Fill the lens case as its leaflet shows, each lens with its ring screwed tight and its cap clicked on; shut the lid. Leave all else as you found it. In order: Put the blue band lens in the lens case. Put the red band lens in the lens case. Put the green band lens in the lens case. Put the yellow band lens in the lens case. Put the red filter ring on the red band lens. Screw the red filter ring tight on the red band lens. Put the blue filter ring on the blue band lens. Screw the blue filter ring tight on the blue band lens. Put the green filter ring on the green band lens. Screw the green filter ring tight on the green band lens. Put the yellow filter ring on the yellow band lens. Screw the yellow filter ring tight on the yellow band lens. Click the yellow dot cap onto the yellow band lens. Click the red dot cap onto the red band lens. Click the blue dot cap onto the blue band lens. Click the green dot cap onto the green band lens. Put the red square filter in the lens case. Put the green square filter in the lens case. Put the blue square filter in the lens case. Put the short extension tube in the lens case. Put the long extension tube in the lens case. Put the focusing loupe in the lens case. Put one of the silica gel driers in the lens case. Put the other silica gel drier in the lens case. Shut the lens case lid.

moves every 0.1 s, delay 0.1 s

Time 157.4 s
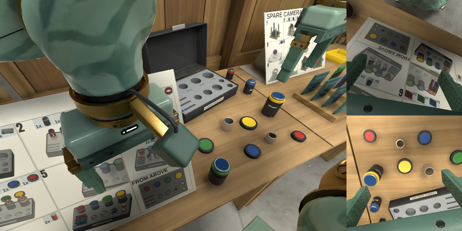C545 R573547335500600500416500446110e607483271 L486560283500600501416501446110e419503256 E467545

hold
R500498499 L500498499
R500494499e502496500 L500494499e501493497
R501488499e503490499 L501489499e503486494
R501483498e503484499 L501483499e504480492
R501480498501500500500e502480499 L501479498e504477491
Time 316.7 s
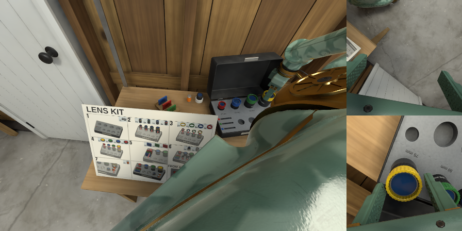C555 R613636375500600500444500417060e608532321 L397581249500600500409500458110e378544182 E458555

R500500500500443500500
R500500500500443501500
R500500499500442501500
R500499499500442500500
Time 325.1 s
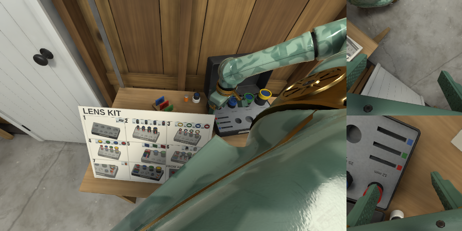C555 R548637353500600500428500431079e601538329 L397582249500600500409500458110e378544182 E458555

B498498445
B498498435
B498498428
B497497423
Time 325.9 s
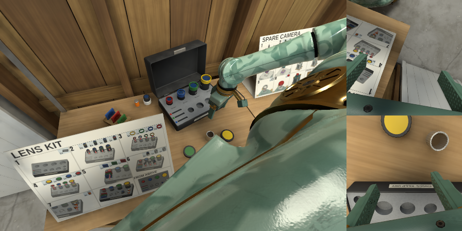C555 R548637353500600500428500431079e601538329 L397582249500600500409500458110e378544182 E458555

B498498439
B498498448
B499498460
B499499473
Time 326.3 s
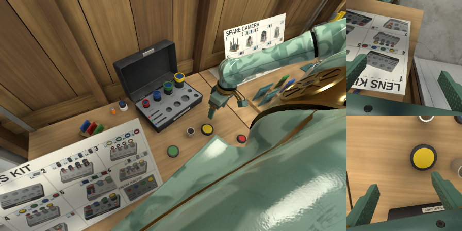C555 R548637353499600500428500431079e601538329 L396582249500600500409500458110e378544182 E458555

B499500487
hold
hold
hold
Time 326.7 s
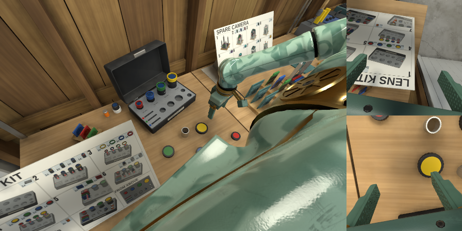C555 R548637353500600500428500431079e601538329 L397582249500600500409500458110e378544182 E458555

hold
hold
hold
R490506491
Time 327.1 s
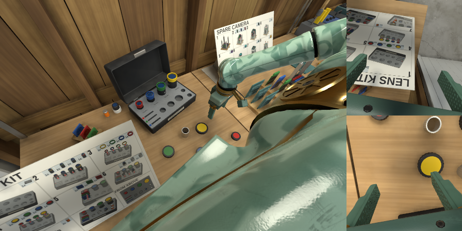C555 R548637353500600500428500431079e601538329 L397582249500600500409500458110e378544182 E458555

R480513483
R474519478
R474522478
R482522484
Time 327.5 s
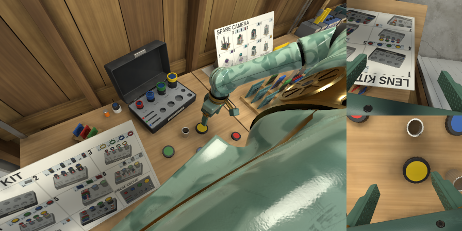C555 R539645345500600500428500431079e597548332 L397582249500600500409500458110e378544182 E458555

R493518493
R499510498
hold
hold
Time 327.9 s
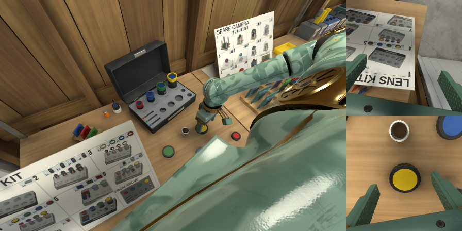C555 R537650343500600500428500431079e595552333 L397582249500600500409500458110e378544182 E458555

hold
R497507504
R495516507
R495520506
R497519504
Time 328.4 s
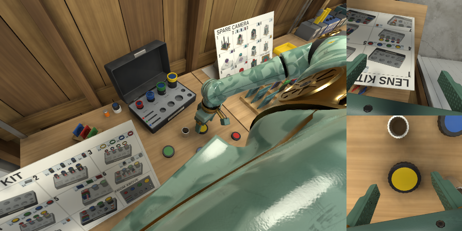C555 R535654345500600500428500431079e593557334 L397582249500600500409500458110e378544182 E458555

R499515502
R500511500
R500506500
R500504500
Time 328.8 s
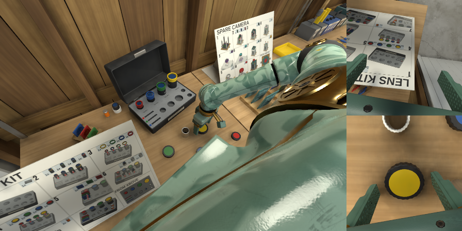C555 R535660346500600500428500431079e591560334 L397582249500600500409500458110e378544182 E458555

hold
hold
hold
R500499500500500500460
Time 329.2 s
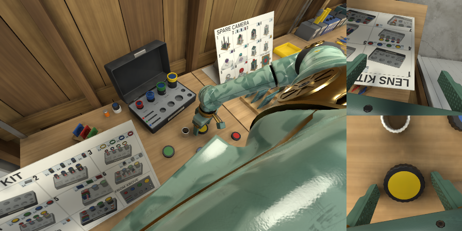C555 R535661346500600500428500431079e591561334 L397582249500600500409500458110e378544182 E458555

R500499500500500500460
R500500500500500500460
R500500499500501500490
R500500499500500500490
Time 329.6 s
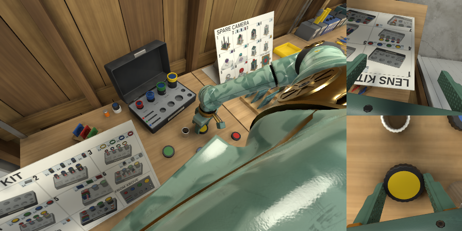C555 R535661346500600500427500431057e591561334 L397582249500600500409500458110e378544182 E458555

R500500500500500500490
hold
hold
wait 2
R500488501
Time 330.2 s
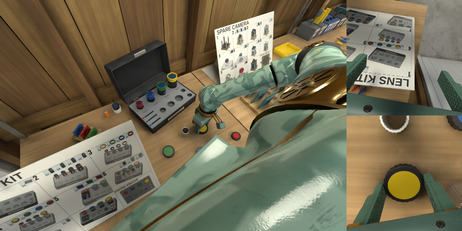C555 R535661346500600500427500431057e591561334 L397582249500600500409500458110e378544182 E458555

R498477505
R489471521
R479473537
R472473548
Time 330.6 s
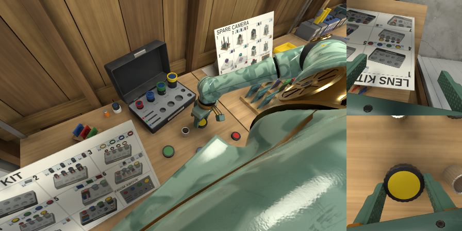C555 R530650354500600500427500431057e590558336 L396582249500600500409500458110e378544182 E458555

R471473551500500499500
R471473552
R471473551
R471473552
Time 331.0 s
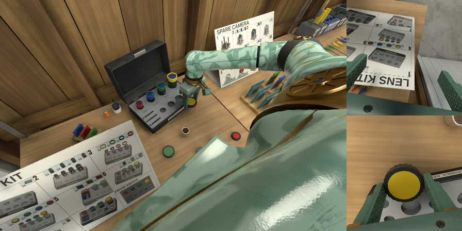C555 R518639375500600499427499431057e578562341 L397582249499600500409500458110e378544182 E458555

R471473552
R472474550
R473475548
R475477544
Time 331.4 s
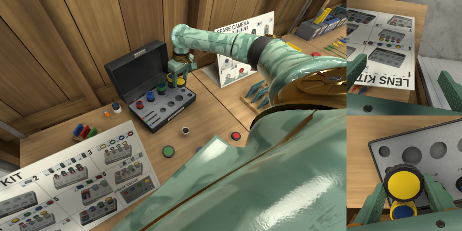C555 R507628396500600498427499431057e559563347 L397582249499600500409500458110e378544182 E458555

R479482539
R486494527
R493505514
R499507505
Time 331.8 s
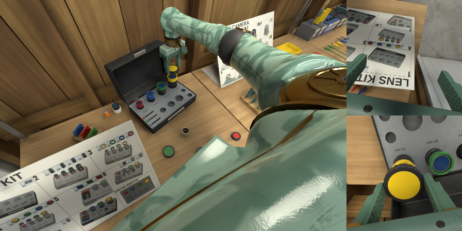C555 R500625407500600498427499431057e542561349 L397582249500600500409500458110e378544182 E458555

hold
R501501500
hold
R500502499
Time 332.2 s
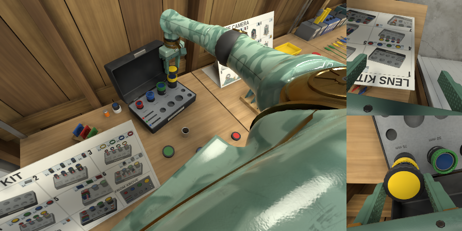C555 R500626408500600499427500431057e541561349 L397582249500600500409500458110e378544182 E458555

R500509499
R500517499
R499517499
R499513499501500500500
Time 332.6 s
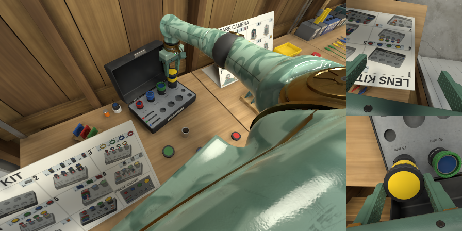C555 R500632407500600499427500431057e539563348 L397582249500600500409500458110e378544182 E458555

R500508499
R501506499
R501506500
R500507500
